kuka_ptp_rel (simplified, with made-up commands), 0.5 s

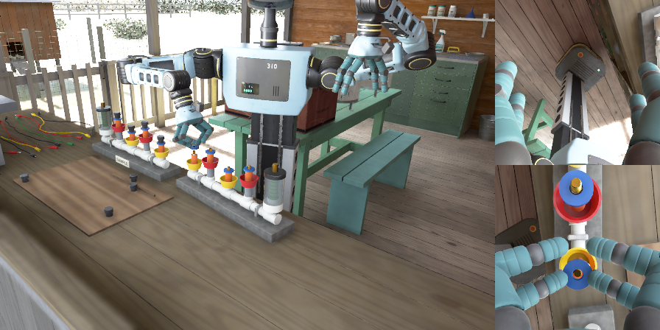R joints 75 70 -77 136 -97 65 -85, 388 -127 1029, 22 41 -89, 88 -48 -1, 14, tips 19 -15 109, 19 15 109, -19 17 110, -19 -17 110. L joints 161 72 -125 110 -59 115 -11, 348 339 1254, 0 0 -100, 64 -77 0, 112, tips 19 66 131, 19 -66 131, -19 -66 131, -19 66 131. Torso joints 751. Base. Camera 1413 355 1465, -88 -27 -40, -31 95 3

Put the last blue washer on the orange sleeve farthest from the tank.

R: PTP_REL {A1 -2.12, A2 -0.08, A3 -1.48, A4 -0.33, A5 -2.96, A6 -1.93, A7 -0.13}
R: GRIP(13.7)
R: SET_middle({middle_x 0.0, middle_y 0.0, middle_z -1.0})
L: PTP_REL {A1 0.03, A2 0.01, A3 0.02, A4 0.05, A5 0.03, A6 0.02, A7 0.05}
